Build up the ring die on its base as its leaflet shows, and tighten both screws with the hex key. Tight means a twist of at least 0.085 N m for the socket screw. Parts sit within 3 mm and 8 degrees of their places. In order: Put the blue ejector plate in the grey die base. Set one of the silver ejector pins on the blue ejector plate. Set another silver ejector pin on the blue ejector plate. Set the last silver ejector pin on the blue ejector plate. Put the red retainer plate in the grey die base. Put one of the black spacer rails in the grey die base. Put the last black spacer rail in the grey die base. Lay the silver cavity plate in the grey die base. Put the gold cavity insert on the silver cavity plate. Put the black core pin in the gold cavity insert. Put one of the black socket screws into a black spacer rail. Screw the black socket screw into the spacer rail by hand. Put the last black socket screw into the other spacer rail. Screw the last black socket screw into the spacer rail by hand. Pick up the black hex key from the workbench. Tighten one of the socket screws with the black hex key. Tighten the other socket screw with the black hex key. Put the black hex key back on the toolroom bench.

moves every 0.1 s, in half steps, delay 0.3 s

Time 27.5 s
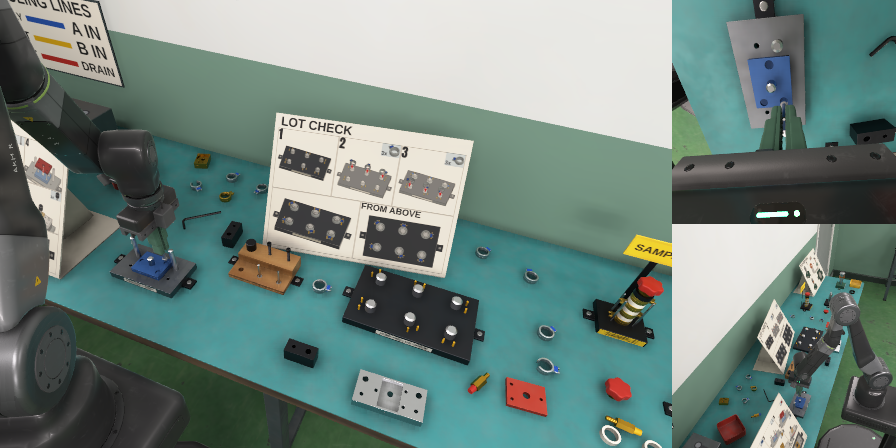C542 R421661402500600500535500594004e408517366

R500506500
R499504498
R501504497
hold
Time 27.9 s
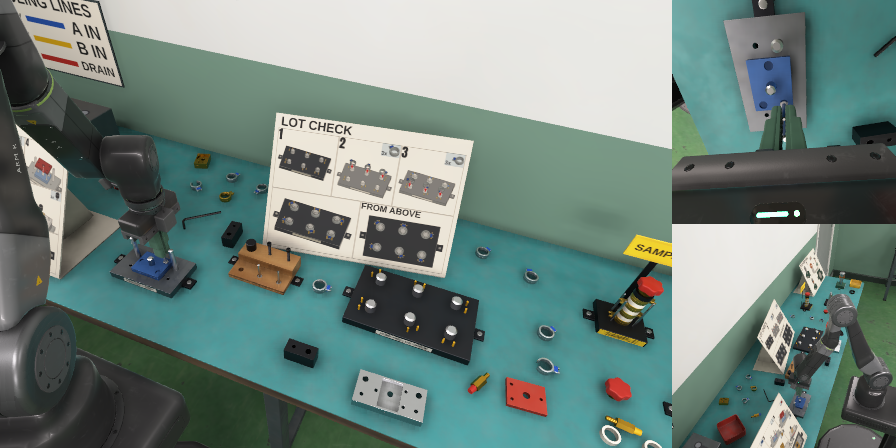C542 R421663402500600500535500594004e408519369

R499504498
hold
hold
hold
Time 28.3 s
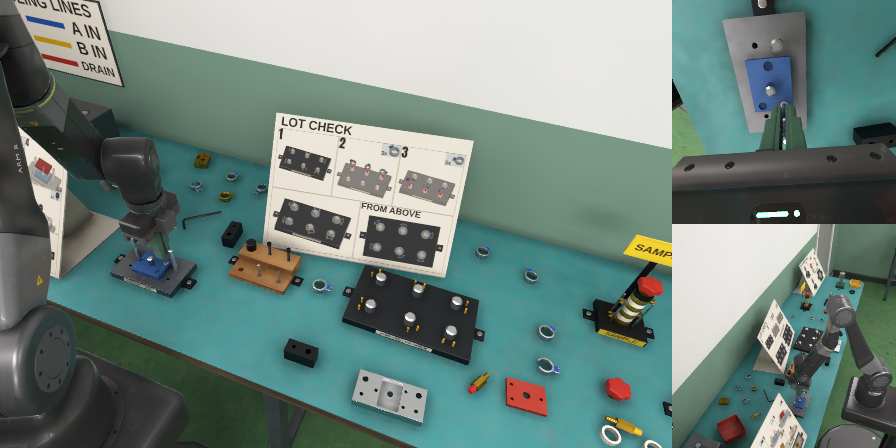C542 R421664402500600500535500594004e408519370

R501500497500500500511
hold
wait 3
R500498500
R500498500
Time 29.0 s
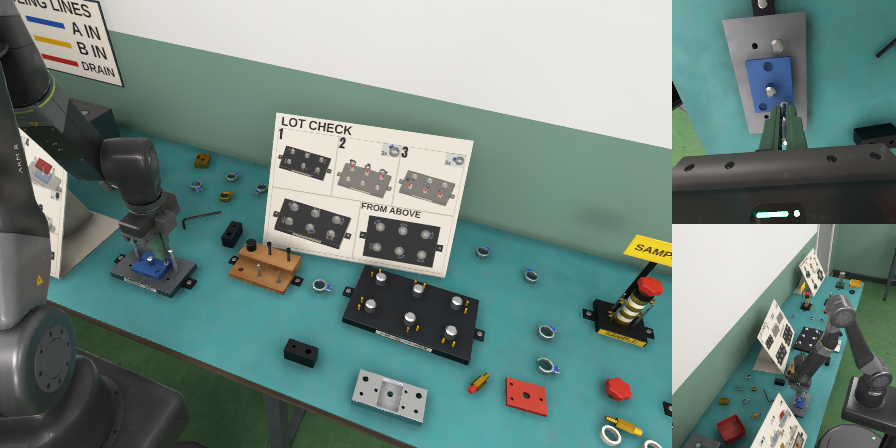C542 R421664402500600500535500594014e408520370

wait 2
R501478497
R504458498
R518454495
R538464495500500500506
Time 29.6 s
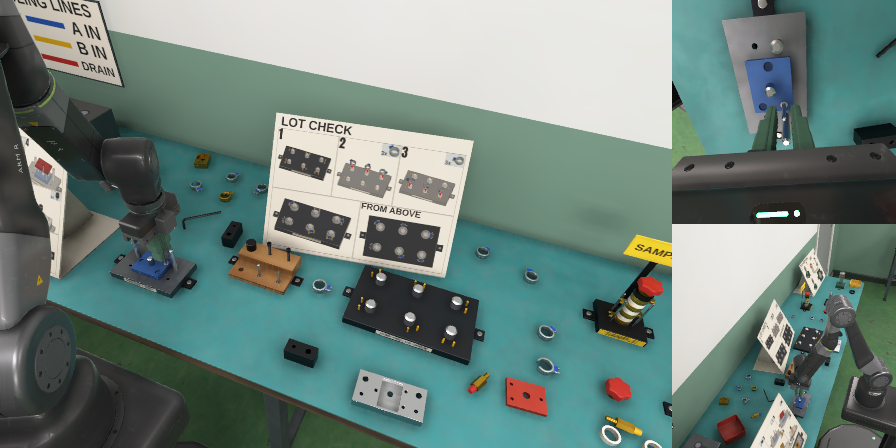C542 R421664402500600500535500594015e408520370

R565476496
R589484495
R607492491
R618496490
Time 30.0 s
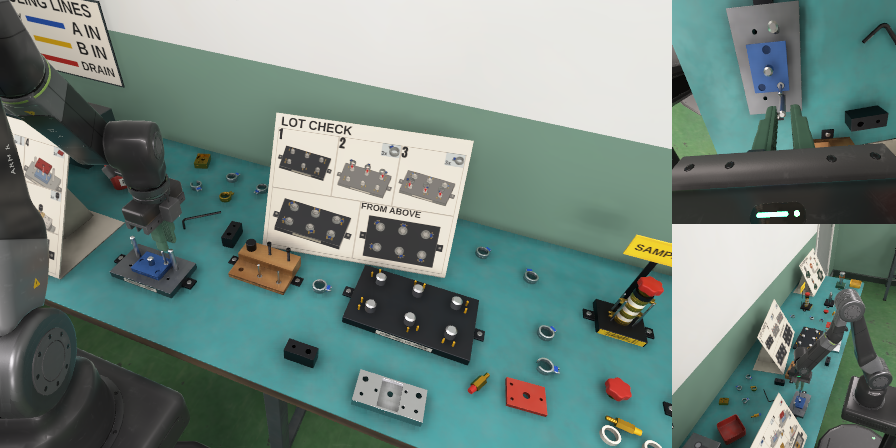C542 R425655402500600500535500594015e411515362

R623500490
R619506492
R597514493
R573524494
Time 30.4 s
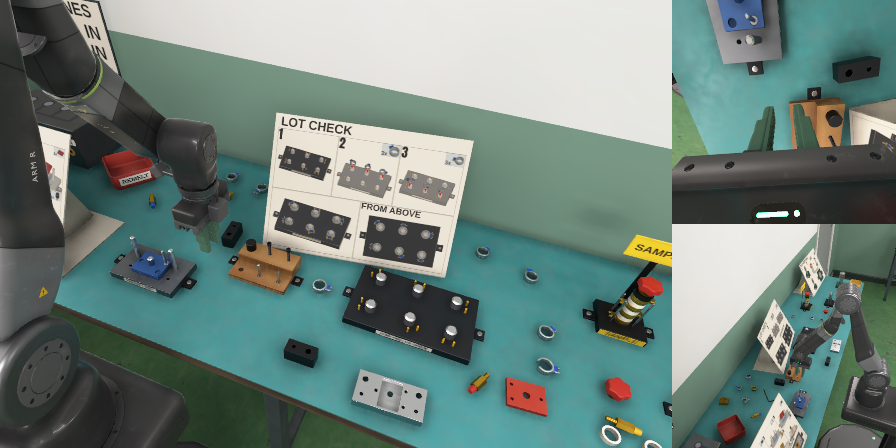C542 R450653400499600500535500594021e423515361

R540530495
R516530496
R504518498
hold
